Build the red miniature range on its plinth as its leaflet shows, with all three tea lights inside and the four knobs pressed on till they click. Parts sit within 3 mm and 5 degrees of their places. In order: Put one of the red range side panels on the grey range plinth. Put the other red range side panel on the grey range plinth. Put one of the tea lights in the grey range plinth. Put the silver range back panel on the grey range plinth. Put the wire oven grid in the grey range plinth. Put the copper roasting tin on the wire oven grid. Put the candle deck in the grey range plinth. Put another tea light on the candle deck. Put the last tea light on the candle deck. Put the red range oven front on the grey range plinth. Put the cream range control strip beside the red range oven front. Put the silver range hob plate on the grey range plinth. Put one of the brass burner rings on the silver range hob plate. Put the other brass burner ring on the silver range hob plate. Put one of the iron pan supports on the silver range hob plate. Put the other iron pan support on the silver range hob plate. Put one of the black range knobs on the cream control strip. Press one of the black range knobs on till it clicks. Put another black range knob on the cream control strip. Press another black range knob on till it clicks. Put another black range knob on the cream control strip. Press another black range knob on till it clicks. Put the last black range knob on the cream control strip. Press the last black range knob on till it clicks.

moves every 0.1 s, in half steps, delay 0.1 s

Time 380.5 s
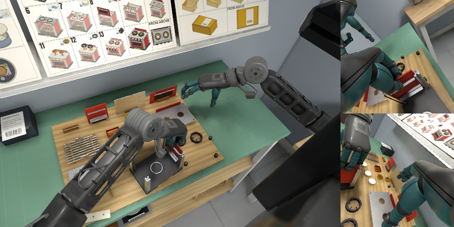C552 R540649384474597503404474512096t515488623i523606624m506606625r490540566e648638338 L519667345506600503419506442000t515461625i524445625m506446626r490459561e447629258

L501522498500500500500
hold
L501504498t502495498
hold
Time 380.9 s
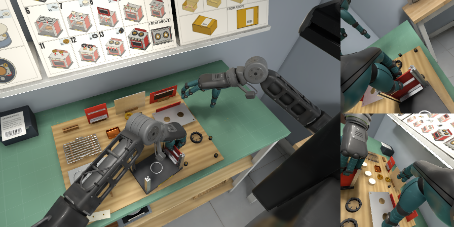C552 R540649384474597503404474512096t515488623i523606624m506606625r490540566e648638338 L519670345506600503419506442000t515461624i524445625m506446625r490459561e448630257

hold
Lt501497499i500501499m500502499
Lt500499500i500501500m500501500
Lt500501500i500499500m500499500
Lt500503500i500497500m500496500
Lt500505500i500494500m500494500
Lt500506500i500494500m500493500r500501502
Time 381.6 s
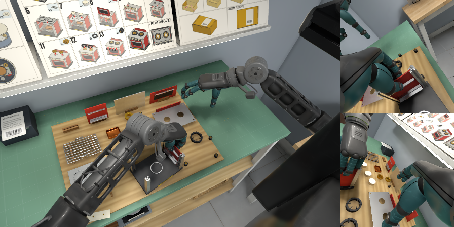C552 R540649384474597503404474512096t515488623i523606624m506606625r490540566e648638338 L519670345506600503419506442007t515464624i524442625m507442625r490459561e448630257

Lr500501504
Lr500501504
Lr500500503
hold
